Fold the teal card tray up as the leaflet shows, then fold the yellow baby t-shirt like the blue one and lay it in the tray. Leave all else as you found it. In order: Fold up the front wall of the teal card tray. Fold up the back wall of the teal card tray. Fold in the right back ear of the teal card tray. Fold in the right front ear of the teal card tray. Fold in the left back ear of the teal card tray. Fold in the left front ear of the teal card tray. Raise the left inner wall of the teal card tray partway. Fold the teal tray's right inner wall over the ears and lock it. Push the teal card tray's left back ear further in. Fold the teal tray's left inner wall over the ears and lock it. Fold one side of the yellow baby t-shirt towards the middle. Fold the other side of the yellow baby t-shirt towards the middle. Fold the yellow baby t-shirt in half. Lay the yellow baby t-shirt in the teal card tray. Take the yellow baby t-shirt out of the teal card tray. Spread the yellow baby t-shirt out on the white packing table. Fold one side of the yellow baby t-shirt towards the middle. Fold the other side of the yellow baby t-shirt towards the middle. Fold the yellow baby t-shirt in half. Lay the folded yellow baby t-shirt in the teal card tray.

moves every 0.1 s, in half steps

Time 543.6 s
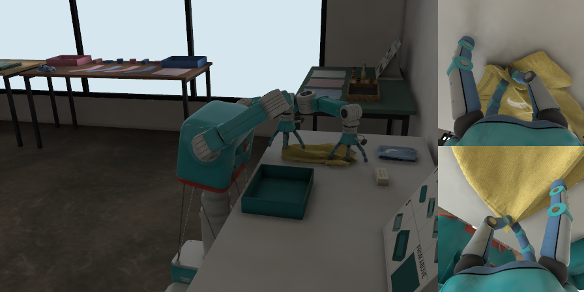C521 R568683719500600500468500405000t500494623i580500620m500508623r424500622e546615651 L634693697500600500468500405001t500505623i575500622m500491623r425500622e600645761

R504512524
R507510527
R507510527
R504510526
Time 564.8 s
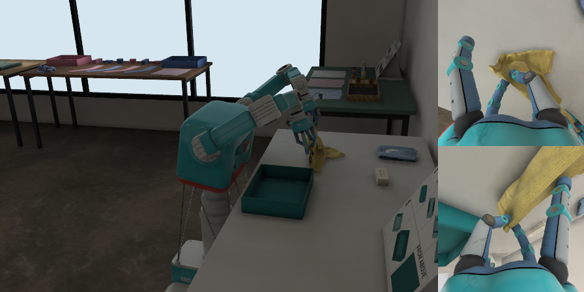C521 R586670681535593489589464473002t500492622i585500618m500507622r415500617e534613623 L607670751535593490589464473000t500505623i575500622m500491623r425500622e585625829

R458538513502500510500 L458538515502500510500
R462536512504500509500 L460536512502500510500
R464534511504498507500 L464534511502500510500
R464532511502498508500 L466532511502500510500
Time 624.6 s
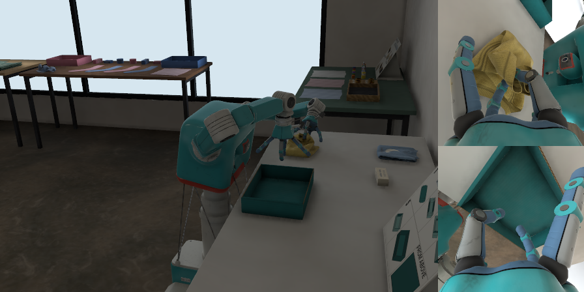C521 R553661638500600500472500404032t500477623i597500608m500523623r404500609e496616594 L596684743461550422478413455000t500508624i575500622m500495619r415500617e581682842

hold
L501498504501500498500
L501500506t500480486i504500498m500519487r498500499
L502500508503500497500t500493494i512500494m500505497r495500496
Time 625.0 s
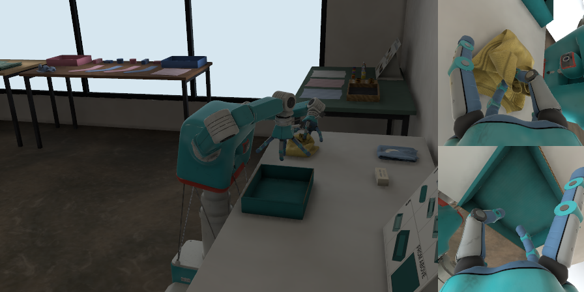C521 R553661638500600500472500404032t500477623i597500608m500523623r404500609e496616594 L596684743462551423477414455000t500509624i576500622m500495619r414500617e581682843

L502500510505500497500t500504498i517500490m500493503r493500495
L504498509507500496500t500506499i514500490m500489504
L505498511507500496500t500506499i509500493m500488504r494500495
L505500513509500496500t500504500i506500495m500493502r497500497
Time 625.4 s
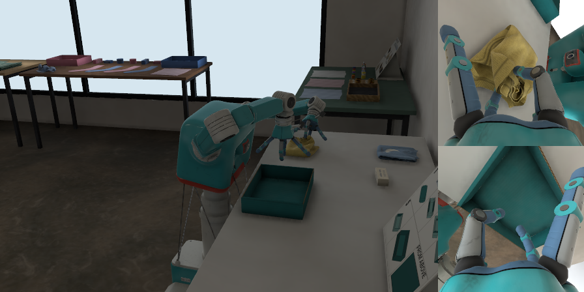C521 R553661638500600500472500404032t500477623i597500608m500523623r404500609e496616594 L597684746463556426475417450017t500515623i592500612m500485623r409500613e581679843

L506500515511500495500t500501500i506500495m500498500r497500497
L506500517515500492500i503500497
L509502520515500492500m500502499r494500494
L509502520515500492500t500497498i499500500m500507497r494500495
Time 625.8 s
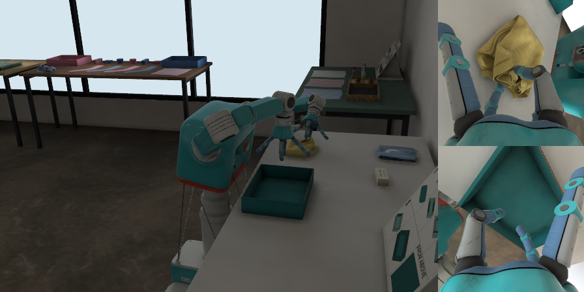C521 R553661638500600500472500404032t500477623i597500608m500523623r404500609e496616594 L599686750466565432471424442017t500515623i594500610m500485623r409500613e581675844

L509498520515500492500t500493497i498500502m500512495r497500498
L507496519513500495500t500492496i496500503m500513494r502500501
L507496519509500496500t500503502i502500498m500495502r497500497
L509496518507500496500i504500496m500491504r496500496
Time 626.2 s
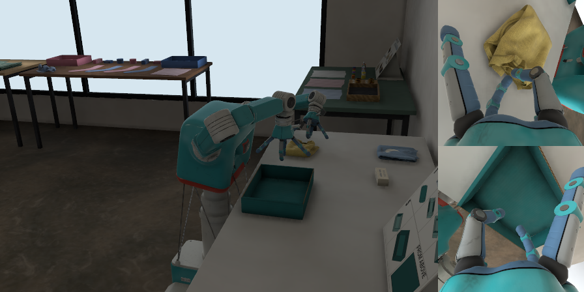C521 R553661638500600500472500404032t500477623i597500608m500523623r404500609e496616594 L601686754469571437468430436002t500510620i591500613m500494619r409500613e581671845

L506496517507500496500i505500495
L505496513509500496500
L505494511509500496500m500498501
L502488508509500496500i501500500
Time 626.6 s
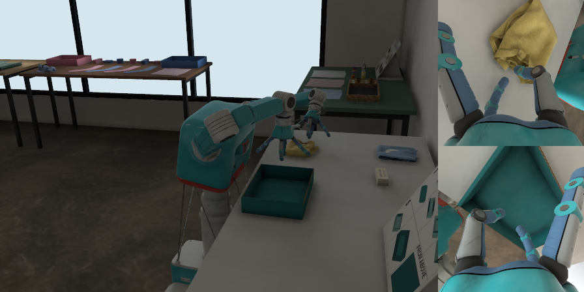C521 R553661638500600500472500404032t500477623i597500608m500523623r404500609e496616594 L603685757471577443466436431017t500515623i596500608m500485623r404500609e581669845

L501480506511500493500i501500500
L501470504513502493500
L500462502515500492500
L498454500515500492500
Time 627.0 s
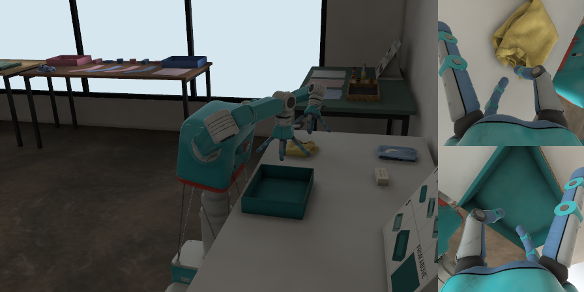C521 R553661638500600500472500404032t500477623i597500608m500523623r404500609e496616594 L603679758476583450463445425017t500516623i597500608m500485623r404500608e584664843

L498452500515500492500
L498468500509500496500
hold
hold
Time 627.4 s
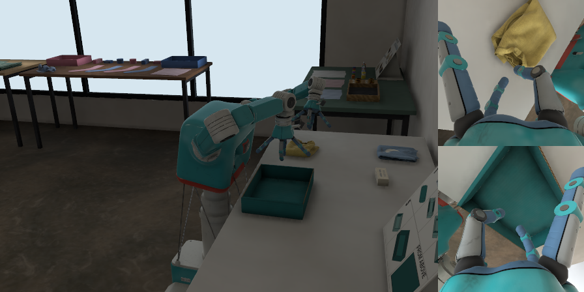C521 R553661638500600500472500404032t500477623i597500608m500523623r404500609e496616594 L603674758478587455461450422017t500516623i596500608m500485623r404500608e586660840

hold
L497498497503500497500t500504500m500496500
L497498495507500496500t500512500m500487500
L494498493513502493500t500520500m500479500
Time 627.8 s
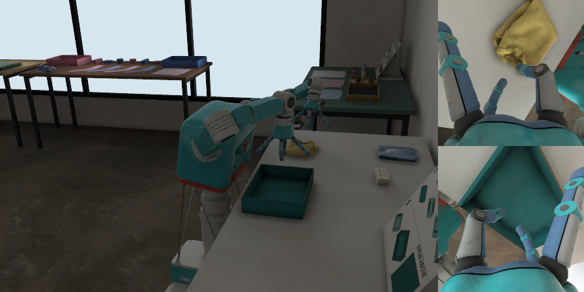C521 R553661638500600500472500404032t500477623i597500608m500523623r404500609e496616594 L603674757479588457461452421026t500520623i596500608m500481623r404500608e587660839

L492500492516502492500t500525500m500474500
L491502490516500492500t500519500m500479500
L493502489516500492500
L493502489518500489500
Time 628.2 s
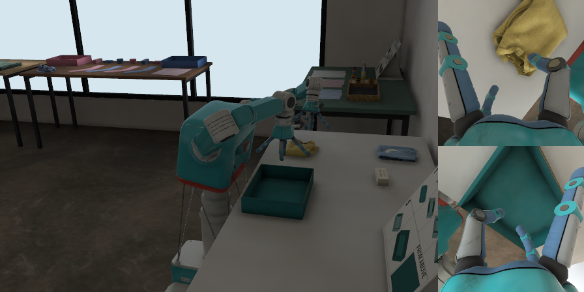C521 R553661638500600500472500404032t500477623i597500608m500523623r404500609e496616594 L602675755485594470457467416076t500545623i596500608m500455623r404500608e591658834

L491500488518500489500t500502500e516484475
L491500490516500492500e513474476
L493500489516502492500e511470479
L493502489518502489500e511466477
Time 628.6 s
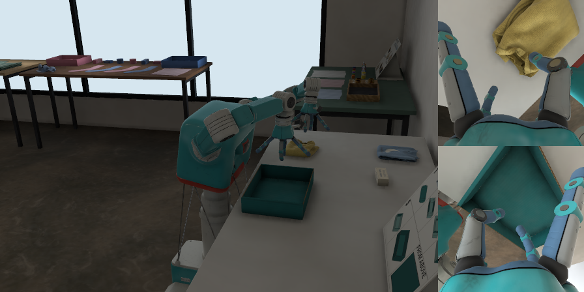C521 R553661638500600500472500404032t500477623i597500608m500523623r404500609e496615594 L601676753490598481455479413079t500546623i596500608m500454623r404500608e594653828

L493502489518500489500e510466475
Re498498500 L491500490516500492500e508468475
L491502490516500492500e508468473
L491502490516500490500e507468471
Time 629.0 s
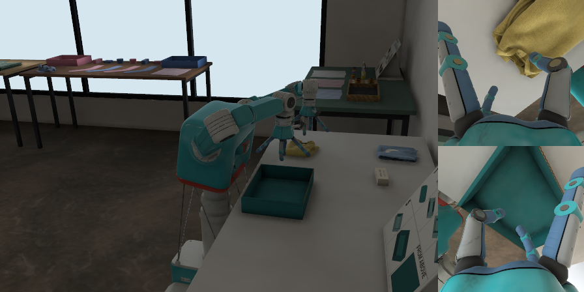C521 R553661638500600500472500404032t500477623i597500608m500523623r404500609e495615594 L599677751498600496454496411079t500546623i596500608m500454623r404500608e596646823

L491502490516502490500e507468469
L491502490516500492500e507470469
L493502489518500491500e506466466
L493502489518500491500e504464466
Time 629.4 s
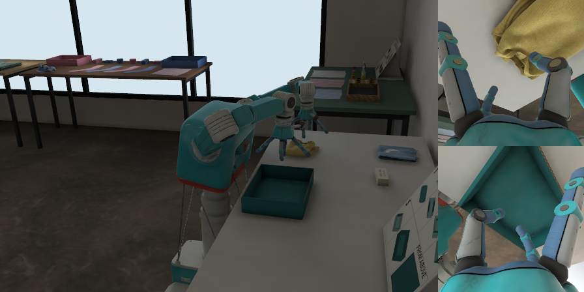C521 R553661638500600500472500404032t500477623i597500608m500523623r404500609e495615594 L598678749505599509454511412079t500546623i596500608m500454623r404500608e598639816

L491500490516500492500e503468464
L494500491513500493500e502476468
L497502495509500494500e501484479
L498514499e498488492
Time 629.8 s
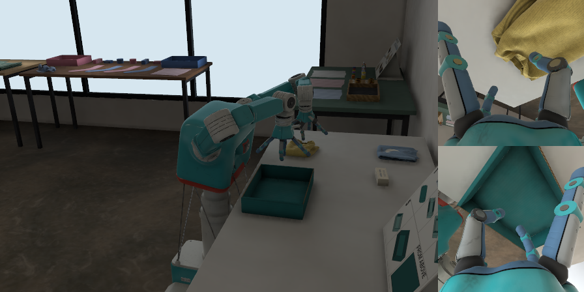C521 R553661638500600500472500404032t500477623i597500608m500523623r404500609e495615594 L597679747509598518455520413079t500546623i596500608m500454623r404500608e598633810

L498526500502502500500e500498500
L499530502
L499528504500500500500
L501520504
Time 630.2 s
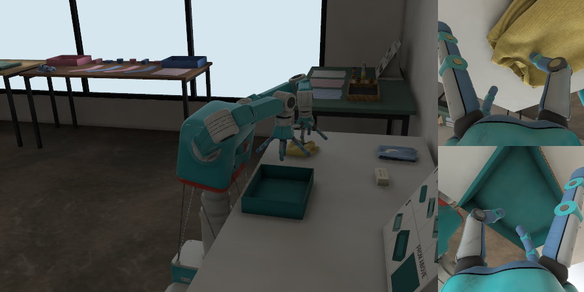C521 R553661638500600500472500404032t500477623i597500608m500523623r404500609e495615594 L597686748510598519455521413079t500546623i596500608m500454623r404500608e599634810

L501512506
L502506508
L503502512
L506498515
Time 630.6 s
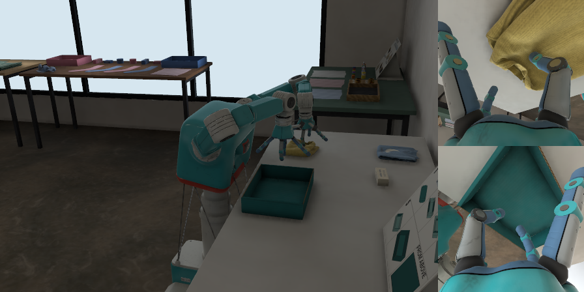C521 R553661638500600500472500404032t500477623i597500608m500523623r404500609e495615594 L598688749510598519455521413079t500546623i596500608m500454623r404500608e598635812

L509496518
L509498520
L509498520
L509498518
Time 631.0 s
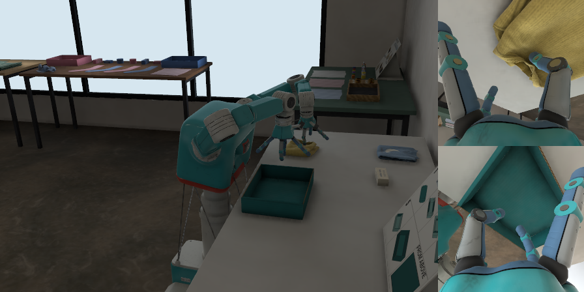C521 R553661638500600500472500404032t500477623i597500608m500523623r404500609e495615594 L600688753510598518455521413079t500546623i596500608m500454623r404500608e597636816

L509498518
L507498519
L506498517
L505498513
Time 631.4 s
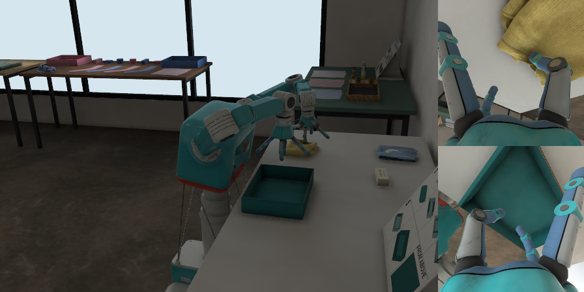C521 R553661638500600500472500404032t500477623i597500608m500523623r404500609e495615594 L602688757510598518455521413079t500546623i596500608m500454623r404500608e595636820

L505496511
L502492508
L501486506
L499476502
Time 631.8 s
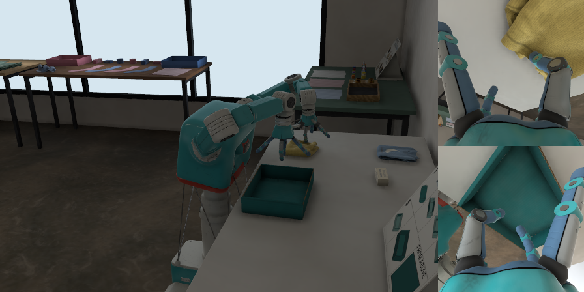C521 R553661638500600500472500404032t500477623i597500608m500523623r404500609e495615594 L603686759510598518455521413079t500546623i596500608m500454623r404500608e595636821

L498470500
L492476492498500500500
L485486483495500503500
L476488471493500504500
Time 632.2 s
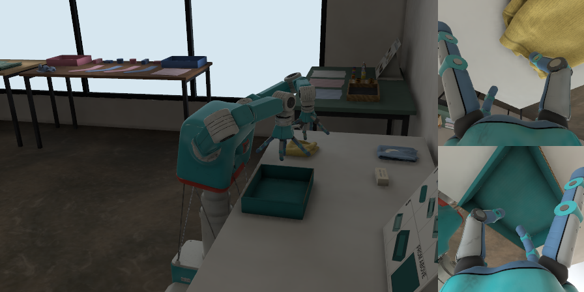C521 R553661638500600500472500404032t500477623i597500608m500523623r404500609e495615594 L601682756508598516455518413079t500546623i596500608m500454623r404500608e594634820

L469486460491500504500
L468488454489500505500e508490475
L470492454489500507500
L472496453489500507500
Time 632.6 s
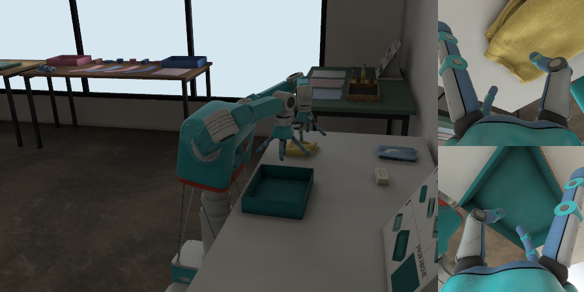C521 R553661638500600500472500404032t500477623i597500608m500523623r404500609e495615594 L595680746504600509454510412079t500546623i596500608m500454623r404500608e596633815

L471500452489500505500
L473504451491500504500
L474504453491500504500
L480504462493500504500
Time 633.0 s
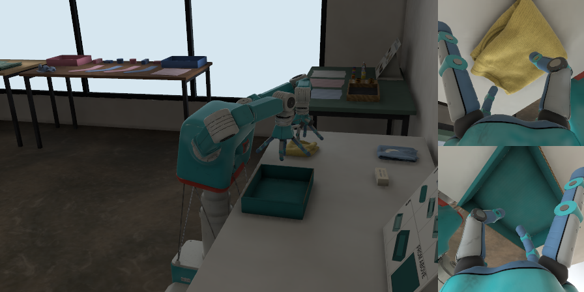C521 R553661638500600500472500404032t500477623i597500608m500523623r404500609e495615594 L589682736501600502454502411079t500546623i596500608m500454623r404500608e599634807

L487504472495500503500
L492502485
hold
hold
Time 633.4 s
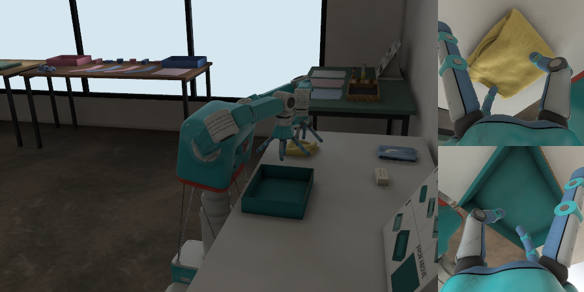C521 R553661638500600500472500404032t500477623i597500608m500523623r404500609e495615594 L588682733500600500454500411079t500546623i596500608m500454623r404500608e600635804

hold
L501508504
L501518506
L502522508
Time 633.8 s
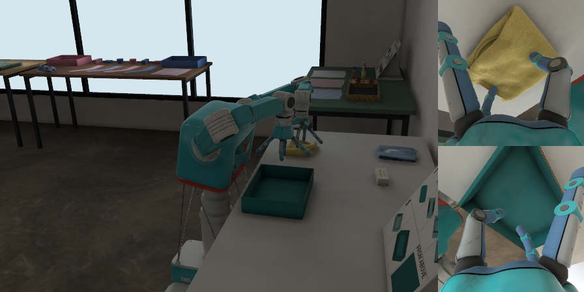C521 R553661638500600500472500404032t500477623i597500608m500523623r404500609e495615594 L589685734500600500454500411079t500546623i596500608m500454623r404500608e601636805

L501520506
L499518502
L498516500
L498514500e500502502
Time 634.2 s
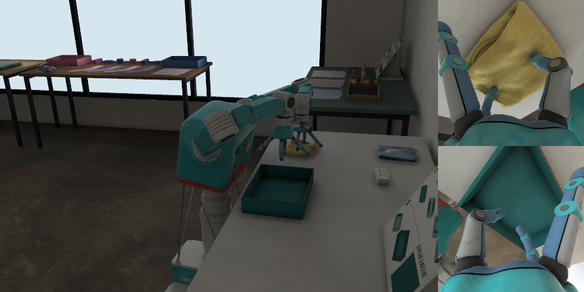C521 R553661638500600500472500404032t500477623i597500608m500523623r404500609e495615594 L589690734500600500454500411079t500546623i596500608m500454623r404500608e601638805

L498512500
L498506500
hold
hold
hold
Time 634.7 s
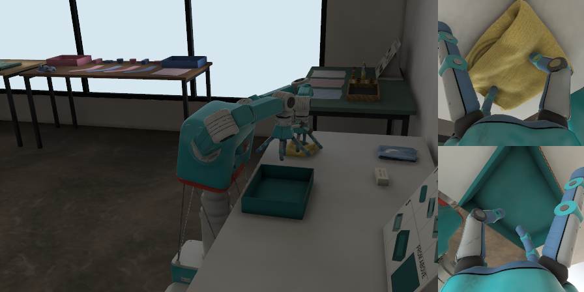C521 R553661638500600500472500404032t500477623i597500608m500523623r404500609e495615594 L589691734500600500454500411079t500546623i596500608m500454623r404500608e601638805

hold
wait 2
L500500500t500500499
hold
hold
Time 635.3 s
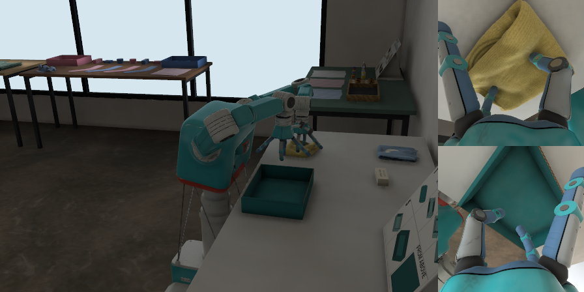C521 R553661638500600500472500404032t500477623i597500608m500523623r404500609e495615594 L589691734500600500454500411079t500546622i596500608m500454623r404500608e601638805

hold
hold
L498500500t500500501
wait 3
L498498500500496500500
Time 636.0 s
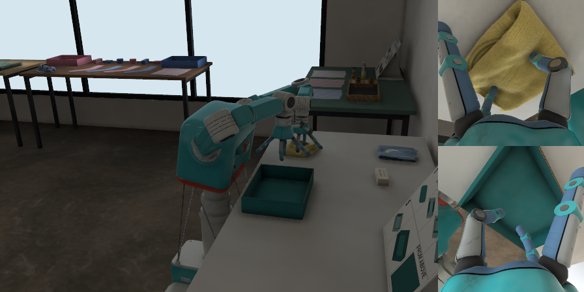C521 R553661638500600500472500404032t500477623i597500608m500523623r404500609e495615594 L589691734500600500454500411079t500546623i596500608m500454623r404500608e601638805

L497500497500490498500
L498500492500484498500
L497498488500478500500
L497498486500472500500
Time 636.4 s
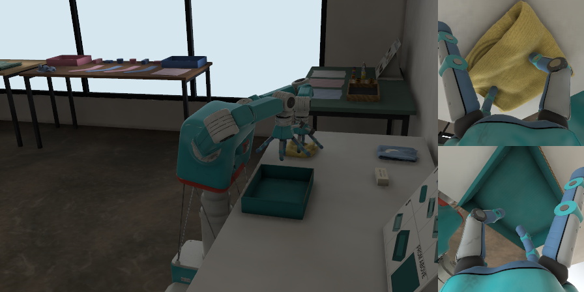C521 R553661638500600500472500404032t500477623i597500608m500523623r404500609e495615594 L588691732500600499466499406079t500546623i596500608m500454623r404500608e601638804

L497500486502472500500
L497500486502472500500
L499500486500472500500
L499498486500472500500
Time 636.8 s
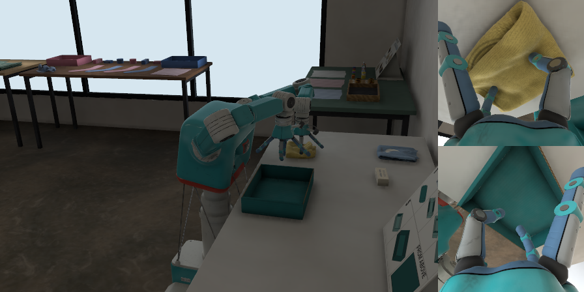C521 R553661638500600500472500404032t500477623i597500608m500523623r404500609e495615594 L588692729500600499486499401079t500546623i596500608m500454623r404500608e602638801

L497498486500472500500
L497500488502480500500
L499500494502490500500t500502500
hold
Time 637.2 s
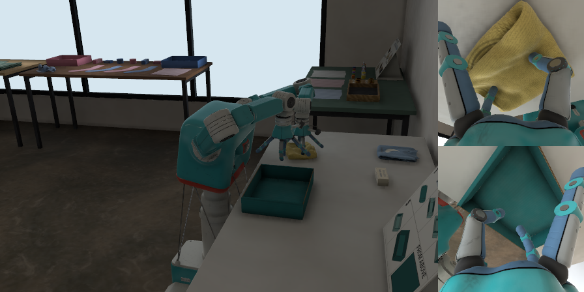C521 R553661638500600500472500404032t500477623i597500608m500523623r404500609e495615594 L588692727500600500498500400079t500546623i596500608m500454623r404500608e602637798

hold
L498500500500498500500
L499500494500488500500
L497500488500478500500
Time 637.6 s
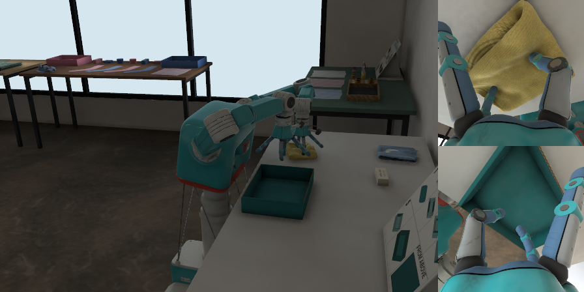C521 R553661638500600500472500404032t500477623i597500608m500523623r404500609e495615594 L588692726500600500505500400079t500546623i596500608m500454623r404500608e602637798

L497498486500474498500
L497500486500472498500
L497500486502472500500
L497498486502472500500
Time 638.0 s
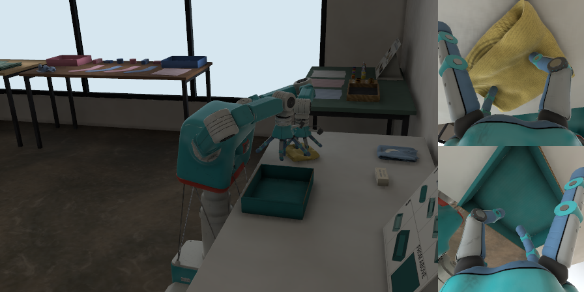C521 R553661638500600500472500404032t500477623i597500608m500523623r404500609e495615594 L587692723500600500523500403079t500546623i596500608m500454623r404500608e602636794

L499500486500472500500m500499500
L499500486500472500500
L497500486500472500500
L496500484500472500500
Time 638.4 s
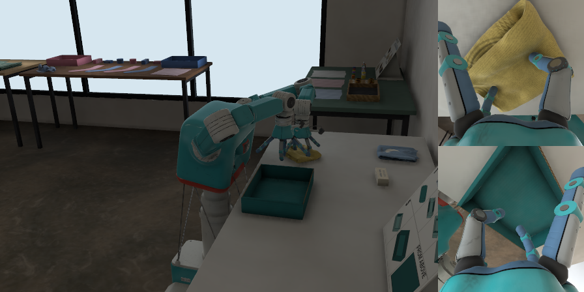C521 R553661638500600500472500404032t500477623i597500608m500523623r404500609e495615594 L587692720500600499545499410079t500546623i596500608m500453623r404500608e602636791

L497498486500472500500
L497500486502472500500
L496500484502472500500
L498500484500472500500
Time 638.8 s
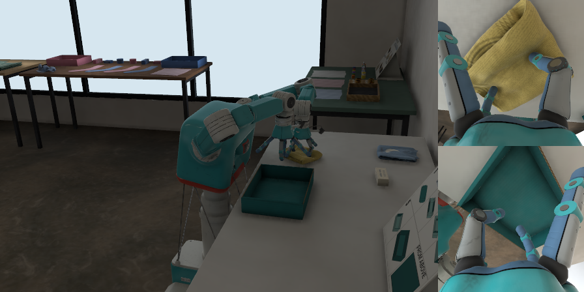C521 R553661638500600500472500404032t500477623i597500608m500523623r404500609e495615594 L586692717501600500562500422080t500546623i596500608m500453623r404500608e602635788

L499500486500472500500
L497500486500472500500m500501500
L497500486500472500500
L499500486500472502500
